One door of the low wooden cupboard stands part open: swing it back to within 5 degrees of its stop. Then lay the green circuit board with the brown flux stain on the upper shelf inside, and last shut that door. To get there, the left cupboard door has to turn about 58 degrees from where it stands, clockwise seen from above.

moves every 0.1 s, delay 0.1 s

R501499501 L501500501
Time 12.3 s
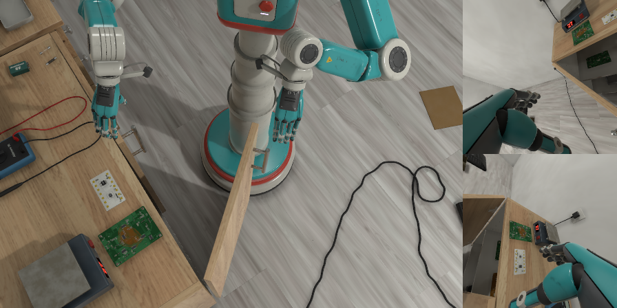C569 R444696344500600500481500402064t510492581i514569582m503570583r492570580l481569568e433678411 L525696343500600500519500598063t510508581i514431582m503430583r492430580l481431568e576683371

L499505496498501501500
L496513489495503501500
L492520482492505502500
L490526476489506504500
L489530473488506505500
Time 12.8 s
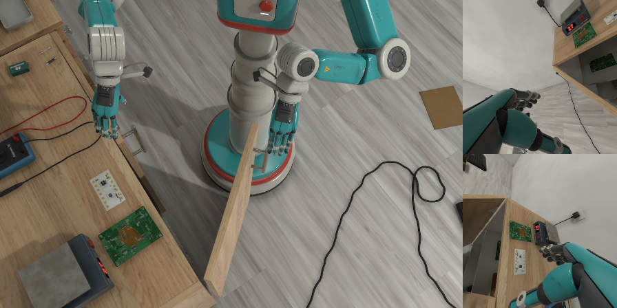C569 R444696344500600500481500402064t510492581i514569582m503570583r492570580l481569568e433678410 L523702336498600492524508597063t510508581i514431582m503430583r492430580l481431568e577684373

L488532472487506504500
L488531472487506504500
L488530473488507504500
L490526477489506504500
L492521482491505503500
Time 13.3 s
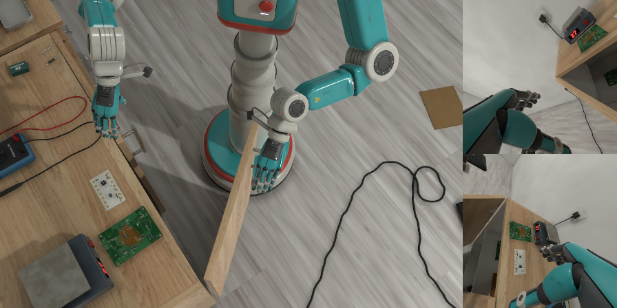C569 R444696344500600500481500402064t510492581i514569582m503570583r492570580l481569568e433678410 L516718321489595471534531589063t510508581i514431582m503430583r492430580l481431568e573689376

L496513489495503502500
L499504496498501501500
hold
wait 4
R501499502 L501499502
R502499503
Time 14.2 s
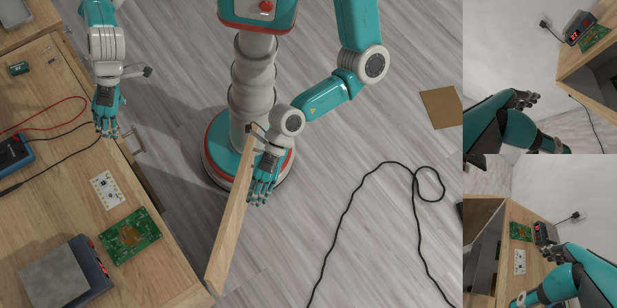C569 R444696344500600500481500402064t510492581i514569582m503570583r492570580l481569568e433678411 L514723316485593466536537586063t510508581i514431582m503430583r492430580l481431568e569691376

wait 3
L501499501
R501499501
Re500502497 Le502500496
L501499501
R501498501e500505496 Le502504497
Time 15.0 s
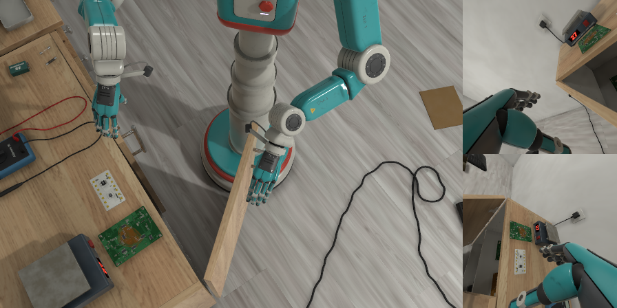C569 R444696344500600500481500402064t510492581i514569582m503570583r492570580l481569568e432678411 L514723317486593466536537586063t510508581i514431582m503430583r492430580l481431568e570691376

Re500506495 Le501506497
Re499508495 L501498501e502507496
Re499507495 Le502507496
Re499508494 Le502508496
Re499509493 Le502509495
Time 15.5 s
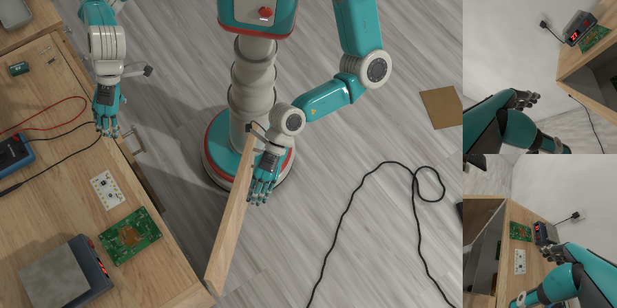C569 R444696344500600500481500402064t510492581i514569582m503570583r492570580l481569568e432681409 L514722317485593466536537586063t510508581i514431582m503430583r492430580l481431568e571694374

Re498510492 Le502510494
Re498511492 Le502511494
Re499511491 Le502512494
Re499512490 Le502513493
Re499512489 Le502513493
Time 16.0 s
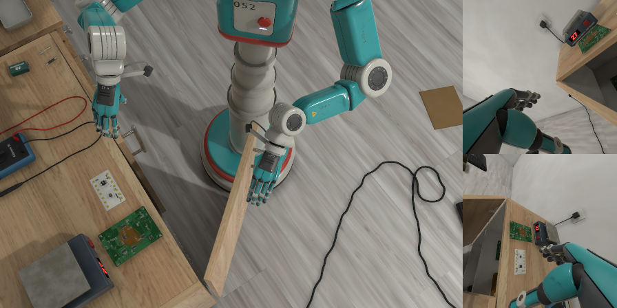C569 R444696344500600500481500402064t510492581i514569582m503570583r492570580l481569568e431686406 L514722317485593466536537586063t510508581i514431582m503430583r492430580l481431568e573699372

Re499512489 Le501514492
Re499513488 Le501514492
Re499513487 Le500514491
Re500512487 Le500515491
Re500512486 Le499515491
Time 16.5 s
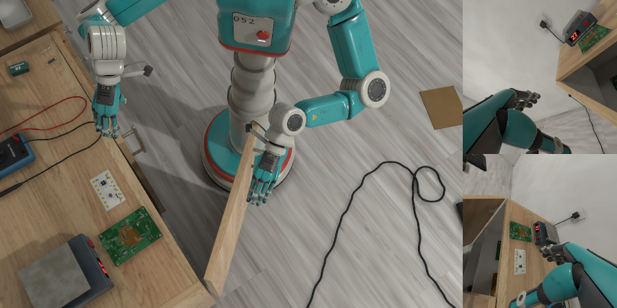C569 R444696344500600500481500402064t510492581i514569582m503570583r492570580l481569568e430692401 L514722317485593466536537586063t510508581i514431582m503430583r492430580l481431568e574707368

Re500512486 Le499515491
Re501511486 Le498514490
Re501510486 Le498514490
Re501510486 Le497514490
Re500507489 Le497514490
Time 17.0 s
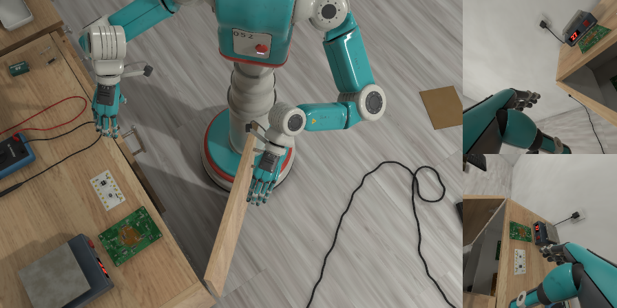C569 R444696344500600500481500402064t510492581i514569582m503570583r492570580l481569568e430698394 L514722317486593466536537586063t510508581i514431582m503430583r492430580l481431568e573714364

Re497502493 Le496513490
Re496500496 Le496513490
Re497500496 Le495513490
Re498501496 Le495512490
Re498501497 Le495511490
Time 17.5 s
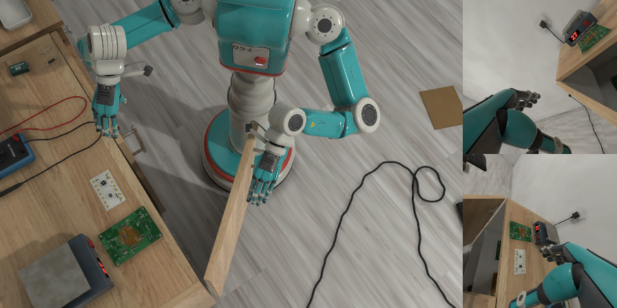C569 R444696344500600500481500402064t510492581i514569582m503570583r492570580l481569568e428700391 L515722317486593466536537586063t510508581i514431582m503430583r492430580l481431568e572721358

Re499501497 Le495511490
Re500501497 Le495511490
Re500501497 Le494510490
Re501502497 Le494510490
Re502502497 Le494510490
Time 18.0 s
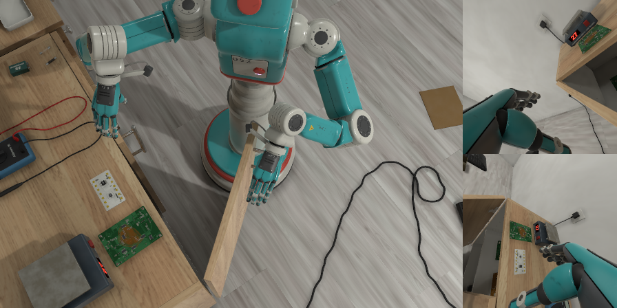C569 R444696344500600500481500402064t510492581i514569582m503570583r492570580l481569568e428700390 L514722317486593466536537586063t510508581i514431582m503430583r492430580l481431568e569727353

Re503502497 Le494510490
Re503502498 Le493509490
Re504503497 Le493509490
Re505504496 Le493509491
Re505504497 L501500501e493508491
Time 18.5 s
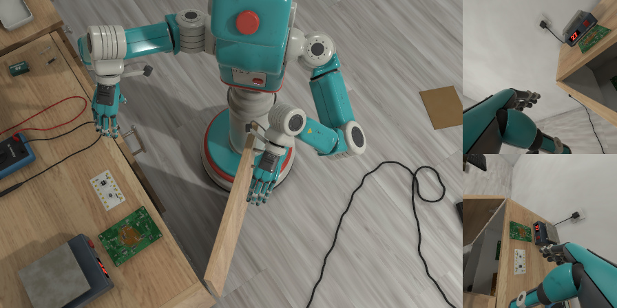C569 R444696344500600500481500402064t510492581i514569582m503570583r492570580l481569568e429701390 L514722317486593466536537586063t510508581i514431582m503430583r492430580l481431568e566731348

R501500501e505503498 Le494508492
Re505503498 Le495506494
Re505503498 Le495505495
Re504502498 Le496505496
Re504502498 Le497505497
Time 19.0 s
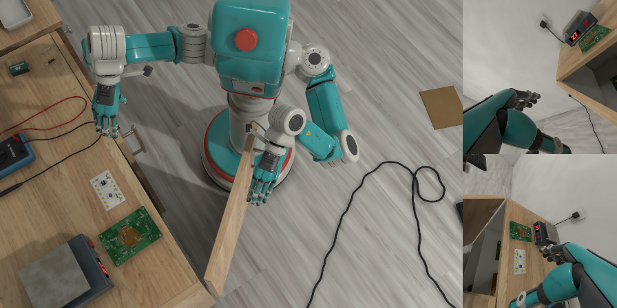C569 R444696344500600500481500402064t510492581i514569582m503570583r492570580l481569568e431702389 L514722317486593466536537586063t510508581i514431582m503430583r492430580l481431568e563734344

Re504502498 Le497504497
hold
Re503502498 L501501501e498504498
hold
R501501501
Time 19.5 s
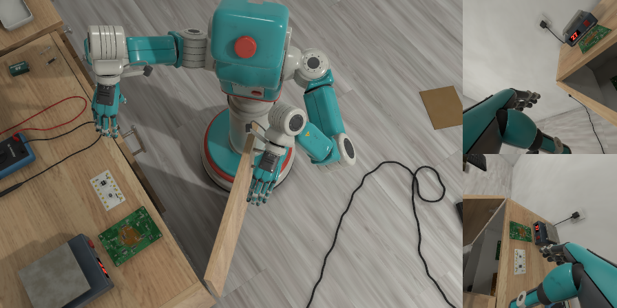C569 R444696344500600500481500402064t510492581i514569582m503570583r492570580l481569568e433703389 L515722317486593465536537586063t510508581i514431582m503430583r492430580l481431568e561736343

hold
hold
hold
Lt502499500i500499500
Lt520486501i501494497m500495499r500499500
Lt536467494i502483490m500488497r499492497l499498499
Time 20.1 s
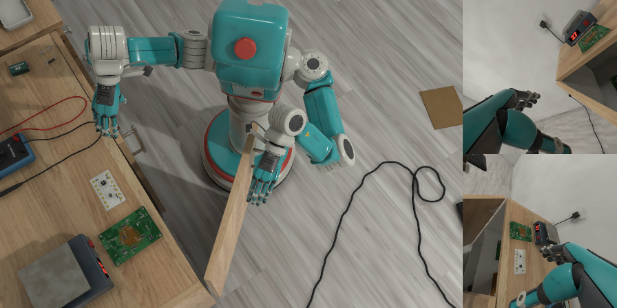C569 R444696344500600500481500402064t510492581i514569582m503570583r492570580l481569568e433703389 L515723317486593466536537586063t512507582i514430582m503430583r492430580l481431568e561736342

Lt536449481i503478485m500479493r498487494l496494495
Lt513442470i503481485m500479490r497479486l494490491
Lt491454473m500483489l494490490
Lr499492493
Lt492491495i500498498m500497497r500497497l498498497
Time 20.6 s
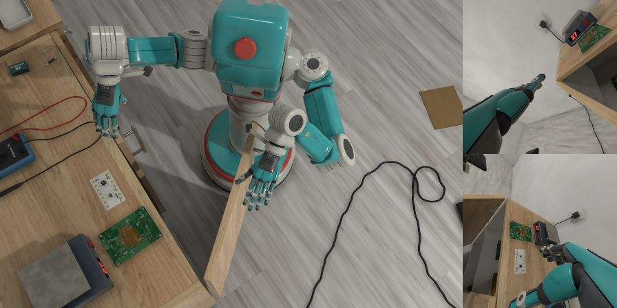C569 R444696344500600500481500402064t510492581i514569582m503570583r492570580l481569568e433703389 L515723317486593466536537586022t545438553i517408568m503402571r489408567l476422560e561736342

Lt498498499i499509505m500505504r500500501l499499499
Lt501502501i498525508m501521510r501511507l500504503
Lt503503502i498532504m501534507r502528509l502516506
Li499527496m500533500r502534503l504527503
Lm500522494r501527497l504525498
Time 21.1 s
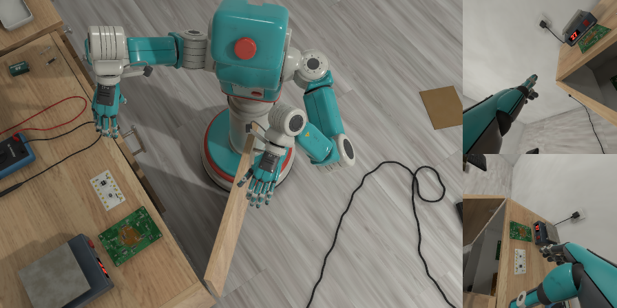C569 R444696344500600500481500402064t510492581i514569582m503570583r492570580l481569568e433703389 L515723317486593466536537586000t540435551i515432575m503422579r490420574l475428564e561736342

Lt501501501l502515496
Li500502499r500506498
Li500501499r500503498l500503498
Rt502501500i500501499
Rt515509502i502509496m500505499r500502500
Rt533531496i505517491m500516496r498509497l498503498
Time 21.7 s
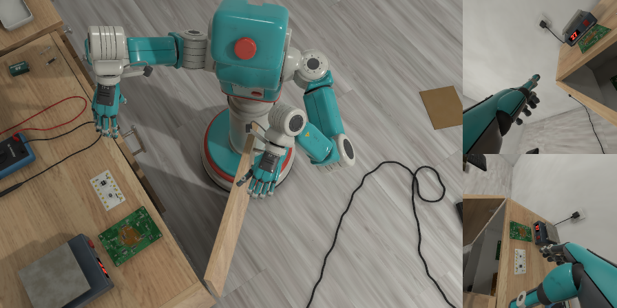C569 R444696344500600500481500402064t510493581i514569582m503570583r492570580l481569568e433703389 L515723317486593466536537586000t543437553i515447569m503444573r491449570l479454561e561736342

Rt535551483i507520486m501525490r496518491l493507494
Rt520552477i506516486m501526484r494520487l490509492
Rt504536481m501517486r495518485l489511488
Rt496518490i502507492
Rt496508495l495505493
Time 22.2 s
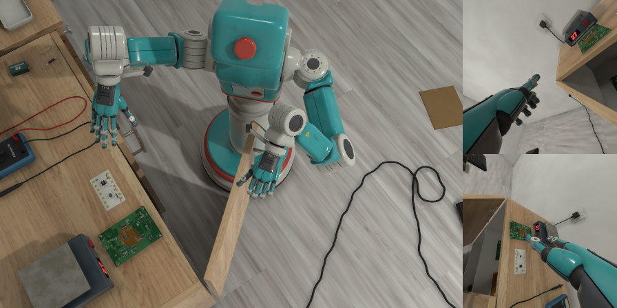C569 R444696344500600500481500402040t550545565i521591568m503599570r487590570l474575563e433703389 L515723317486593466536537586000t543437553i515447569m503444573r491449569l479455560e561736342

Rm500501499
R502504497498502500500t499502498 L498502506502502500500
R505513488496505500500e497506500 L491507516506504501500e500497499
R507523478494508500500e496510498 L485513526511506501500e501494499
R509531471492511501500 L481517533514508501500e500492499
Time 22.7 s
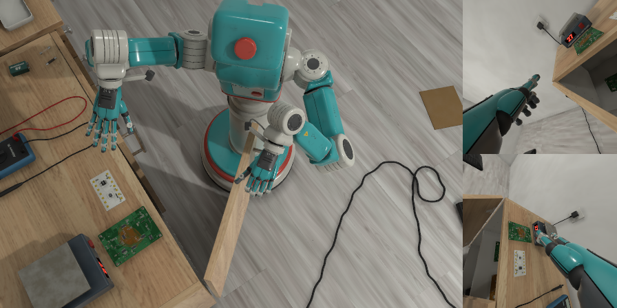C569 R444697343500600498479498402032t545558557i522596562m504603565r485597562l467582554e432704389 L514724318485594468537535586000t543437553i515447569m503444573r491449569l479455560e561736342

R511535467490512501500 L478519537516509502500e498492499
R511536466490513500500 L477520538517509502500e497492499
R511536466490513500500 L477521538517509502500e497493499
R511536466490513501500 L478522538517509502500e495495499
R511536466490513501500 L483525531514507501500e494504499
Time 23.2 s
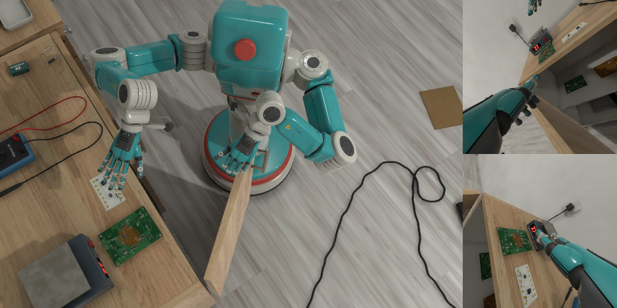C569 R449716324497598482457482411032t545558557i522596562m504603565r485597562l467582554e431711384 L501735338479598500551511585000t543437553i515447569m503444573r491449569l479455560e560731342

R511536466490513500500 L490529518508504501500e498516500
R510533469490512500500 L502527506e509520503
R509526475492509501500 L517518499500499501500
R507517484494506501500 L531508495499496501500
R503508493 L541503491498493501500
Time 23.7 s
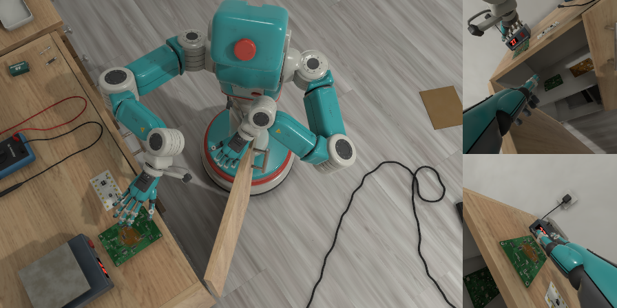C569 R454733308491594468441469425032t545558557i522596562m504603565r485598562l467582554e437718374 L497747347478597514556501583000t543437553i515447569m503444573r491449569l479455560e563736343

L548501487497491502500
L551500482497490502500
L550500479497490502500
L547500477496490501500
L543500475496490501500
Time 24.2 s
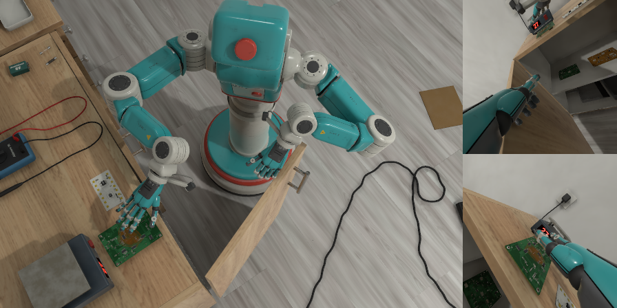C569 R455736304490593465438466429032t545558557i522596562m504603565r485598562l467582554e438719372 L522749339473596506543506590000t543437553i515447569m503444573r491449569l479455560e588738357

L538500473497491501500
L533500472497492501500
L529500471497492500500
L525500472497493500500
L521500473497494501500
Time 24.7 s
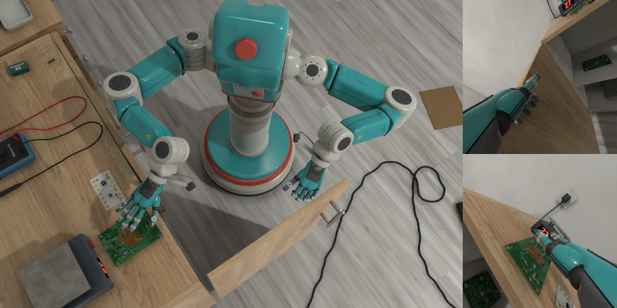C569 R455736304490593465438466429032t545558557i522596562m504603565r485598562l467582554e438719372 L540749325471596497529512595000t543437553i515447569m503444573r491449569l479455560e599733372

L518500475498494501500
L514500478498495500500
L511500481498495500500
L509500483498496500500
L507500488499497500500
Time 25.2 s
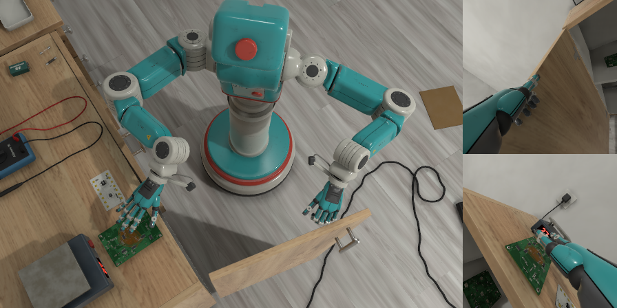C569 R455736304490593465438466429032t545558557i522596562m504603565r485598562l467582554e438719372 L551749310471595489518516597000t543437553i515447569m503444573r491449569l479455560e599734371

L503499495
hold
hold
hold
hold
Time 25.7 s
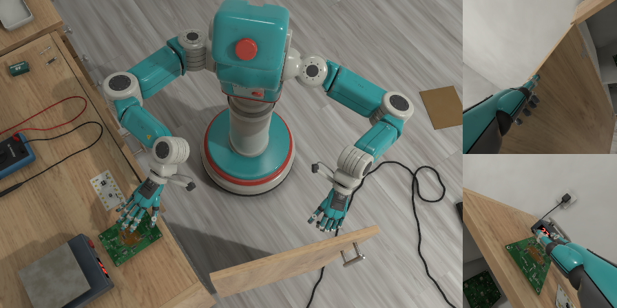C569 R455736304490593465438466429032t545558557i522596562m504603565r485598562l467582554e438719372 L553749307471595488515517597000t543437553i515447569m503444573r491449569l479455560e598735369

hold
R499500501 L498500501
hold
hold
R499499502
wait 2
R495510495500501500500 L499485505
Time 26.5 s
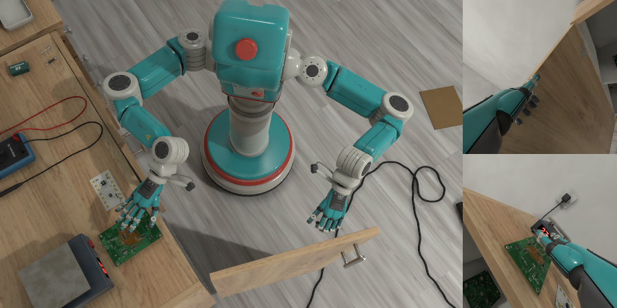C569 R455736304490593465438466429032t545558557i522596562m504603565r485598562l467582554e438719372 L552749307471595488515517597000t543437553i515447569m503444573r491449569l479455560e598735369

R491520489 L497473506500499500500
R489525487 L491474491500494500500
R491525490500500499500 L486481472500489500500
R494521494 L482490460500485500500
R498515499 L481497457500484500500
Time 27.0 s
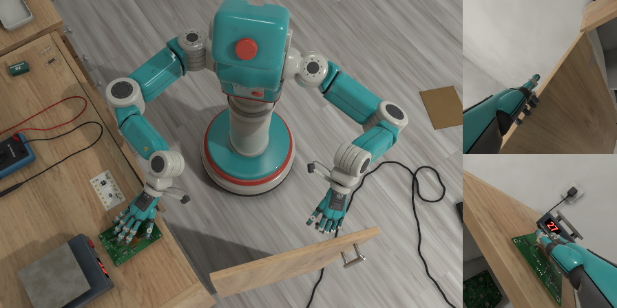C569 R452744300489593465438467429032t545558557i522596562m504603565r485598562l467582554e438724371 L550741304472595486510517598000t543437553i515447569m503444573r491449569l479455560e592736360

R500507502 L483500463499485500500
L487501472499489499500
Rl500498502 L493500484499494499500
Rt500498503
Rt500497504r500498503l500498503
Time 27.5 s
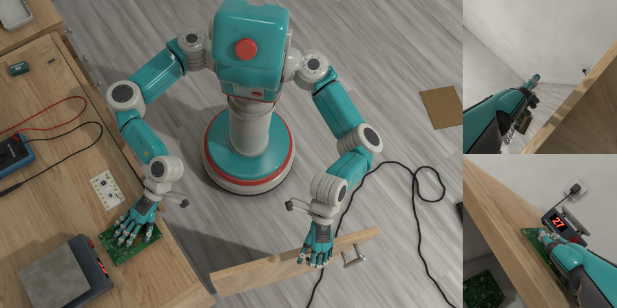C569 R451749299490593465438466429031t546560554i522596562m504604564r485599560l467583552e438726371 L542739285477595480486517598000t543437553i515447569m503444573r491449569l479455560e576735348

hold
Rl501497504
R499502502501497500500t500496505r499497503
R499502504501492500500
R500502505501488499500
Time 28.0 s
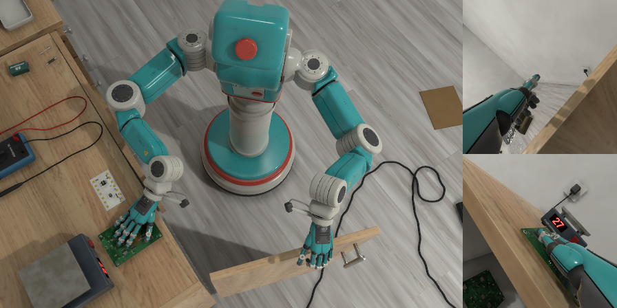C569 R451749299490593465439466429030t546560555i522596562m504604564r485598561l468582553e438726371 L542739285477595480486517597000t543437553i515447569m503444573r491449569l479455560e576735348

R500502506501486499500t499496505r500498503l500498503
R499502507501484500500t501494505
R499502507501483500500l500497504
R499502507501483499500t501494506r501497503l501497504
R500502506501483499500t501494506
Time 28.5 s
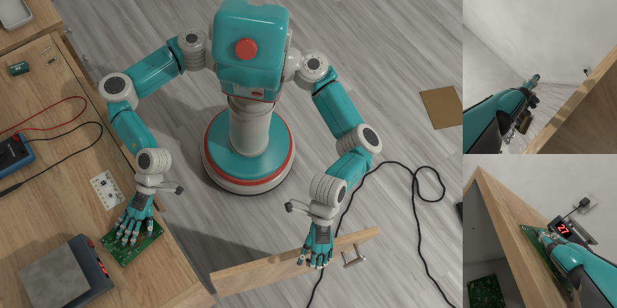C569 R451749301499593463459466416030t544560555i522596562m504603565r484598561l467582554e432727377 L542739285477595480486517597000t543437553i515447569m503444573r491449569l479455560e576735348

R500503506501483500500r501498503
R499503506501484500500t502493506
R499503506501484500500l500498502
R499503505501483500500
R499503504501483500500
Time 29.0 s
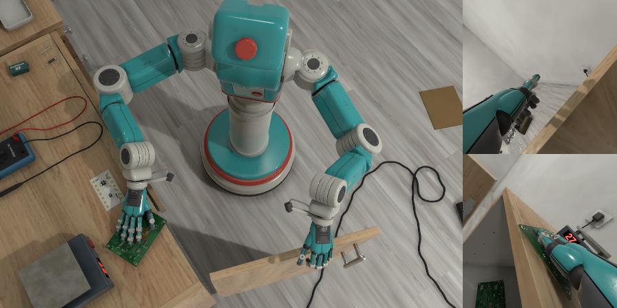C569 R450749303509593464484466407031t544560556i522596562m504603565r485597562l468581555e429728382 L542739285477595480486517597000t543437553i515447569m503444573r491449569l479455560e576735348

R499503504501483500500t502492507
R499503504502483500500t503492507r501499502
R499503504502483500500
R499504504501483500500t503491507r501499501l500499502
R499504504501483501500
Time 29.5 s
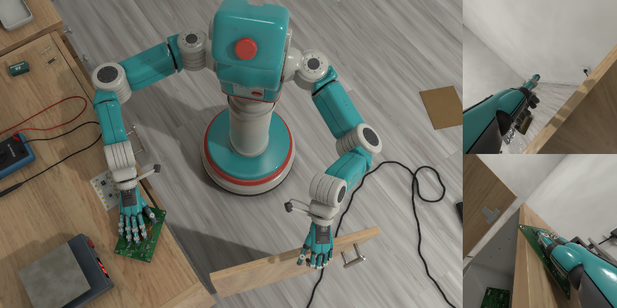C569 R450748304519593469509466406031t544559557i522596562m504603565r485597562l468581555e428728384 L542739285477595480486517597000t543437553i515447569m503444573r491449569l479455560e576735348

R499503504501483501500
R500503503501483501500t504490507
R500504502501483501500r500499500l500499501
R500504502501483501500t504490507r500500499
R500504502501483501500t504490507r500500499
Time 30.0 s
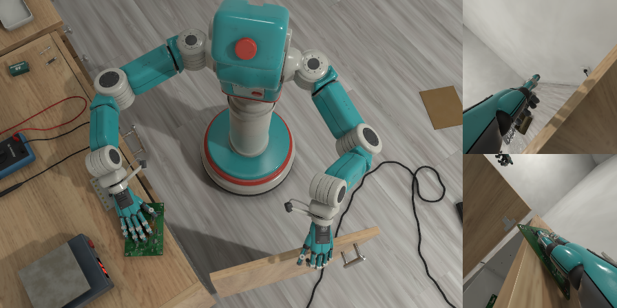C569 R449748305527593476538466414031t544559557i522596562m504603565r485597563l468581555e429731381 L542739285477595480486517597000t543437553i515447569m503444573r491449569l479455560e576735348

R500504502501483501500r500500498l499500500
R500504502501482501500t504489507r499501497
R500504502501482501500t505489507r499501496
R505503505501484501500t505489507r499502496l499499500
R511503510501486501500t505489507r499502496
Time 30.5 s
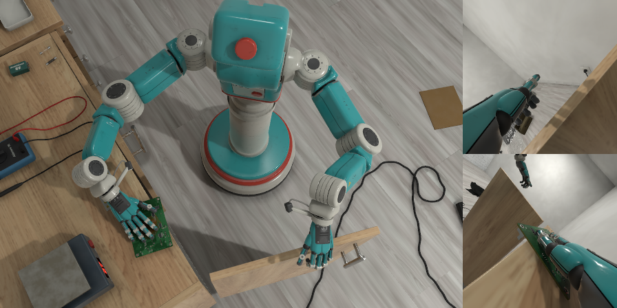C569 R449749305534593485561466429031t545559556i522596562m504603565r485597562l467582554e436731373 L542739285477595480486517597000t543437553i515447569m503444573r491449569l479455560e576735348

R513496511r499502495
R510484508500502501500t505488507r499502495l500499500e492493508
R508476507500511501500r500500499l499499500
R510476509500516501500t500503498r500499501l500501498 L500499502
R513480510500517500500t498507496
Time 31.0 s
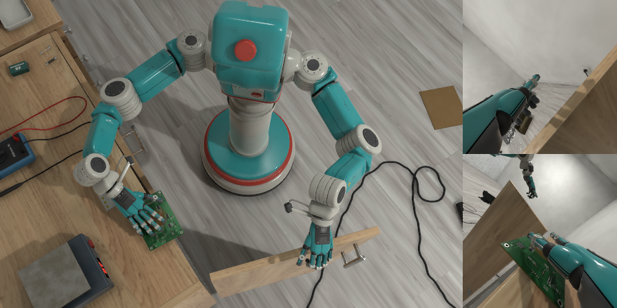C569 R453743308534593487565467431042t549548563i522596562m504603565r484599560l467580556e433728376 L542739284477595480486517597000t543437553i515447569m503444573r491449569l479455560e576735348

R514483510500518500500t498507495
R513485509500516500500t497506496r500501499
R510488507500513500500
R507492505500508499500t498502499
R504496503500504499500
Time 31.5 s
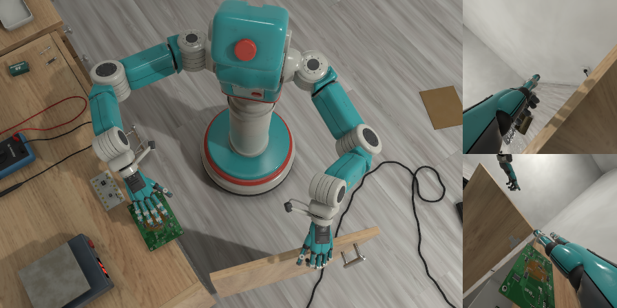C569 R459735312528593478542467415033t546557557i522596562m504603565r485597563l468580556e428724384 L542739285477595480486517597000t543437553i515447569m503444573r491449569l479455560e576735348

R502498502500502500500
hold
hold
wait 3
R502500502
hold
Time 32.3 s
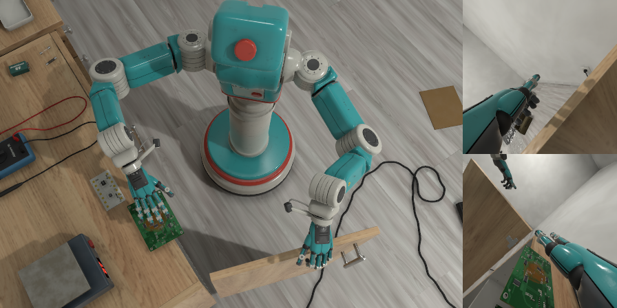C569 R460734313527593477539467414032t545558557i522596562m504603565r485597562l467581556e428723385 L542739285477595480486517597000t543437553i515447569m503444573r491449569l479455560e576735348

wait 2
Rt501499501i500499501
Rt504487509i498494508m500496505r501495506l500500499
Rt497465521i496488512m500487512r503471517l503487510
Rt476447524i494478517m501477516r507441508l512461511
Rt463450515m501472512r508438478l518448491
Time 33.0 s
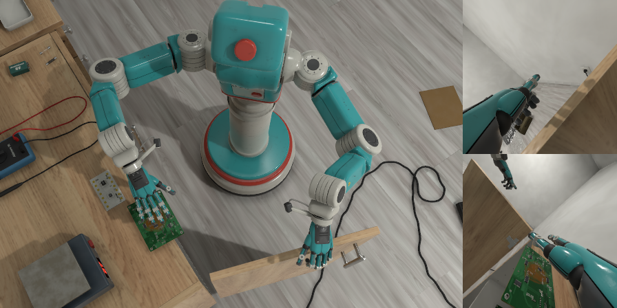C569 R460734313527593477539467414040t548544567i520590569m504598570r486588571l468578559e428724385 L542739285477595480486517597000t543437553i515447569m503444573r491449569l479455560e576735348

Rt470466504i497486508m500480506r505461465l514462474
Rt485483498l509485475
Rt494493498r500499490l503499488
Rt496498499m500499500l501500496
R504500503500498504500t497513501i500486501m500487500l500500498
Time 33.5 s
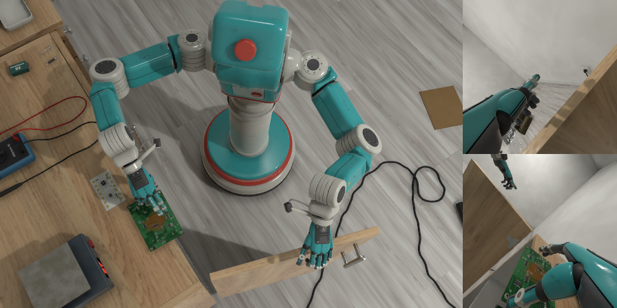C569 R460734313527593477539467414064t513493582i516570582m504571583r493526545l486526542e428724385 L542739285477595480486517597000t543437553i515447569m503444573r491449569l479455560e576735348

R510502508502493511500t499514501
R516504513505489519500t500513500i500489500m500488500
R520505516506486524500t500509500i500491500m500488500
R521505516506485527500t500502500i500497500m500495500e511484488
R519505515506484527500t500514498i500492499m500492499r500500499l501500499
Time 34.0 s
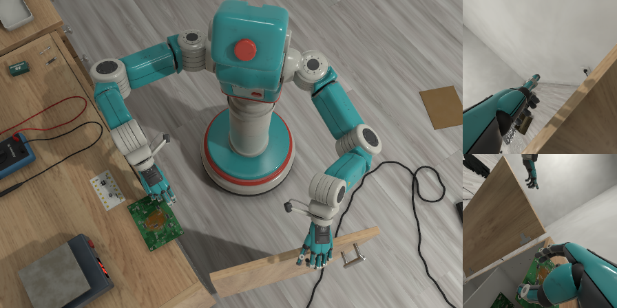C569 R465736317507599484557483419036t510508582i515554583m504554583r493526544l486526540e430721382 L542739285477595480486517597000t543437553i515447569m503444573r491449569l479455560e576735348

R515504514507484527500t500505500i500495500m500495500r501500500
R512504513507484527500t500503500i500496500r501500500
R509504511506484527500t501514496i499492498m500492498r500500499
R507504509506484528500t500499500i500499500m501500500r499500500
R505504507507484528500m500502500l500500501
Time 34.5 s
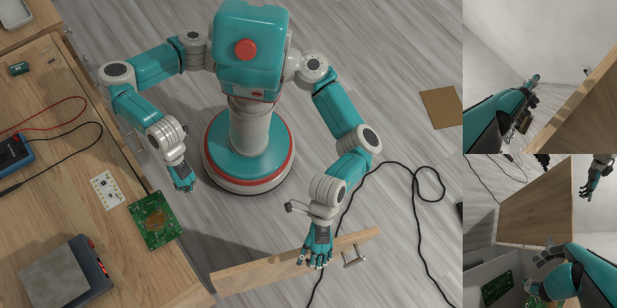C569 R471738324461592490576525440017t510518582i515545582m504545582r494526543l486526539e437713376 L542740284477595480486517597000t543437553i515447569m503444573r491449569l479455560e576735348

R503504504507484527500
R501504501506484527500
R500504499506484527500t500499500i500501500e521492488
R500505496506484527500
R500506494507484527500
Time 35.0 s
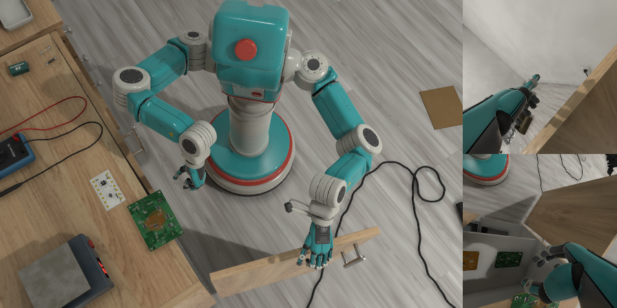C569 R472740325425564482565568467022t510515582i515546583m504547582r493526543l486526540e447708369 L542740284477595480486517597000t543437553i515447569m503444573r491449569l479455560e576735348

R500506491507485527500
R500505489506485527500
R501505487506484527500
R503505485506484527500
R503505486506486524500
